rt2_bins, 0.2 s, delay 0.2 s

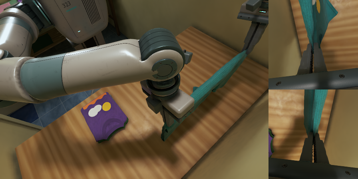R 760 -72 1116, 24 0 -97, 97 -3 24, 4. L 771 363 1116, 23 -1 -97, -97 3 -23, 5. Base. Camera 804 -192 1540, -43 23 -87, 64 76 -11

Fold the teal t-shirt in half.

0 133 129 142 128 123 128 249 134 129 142 128 125 128 250 128 128 128
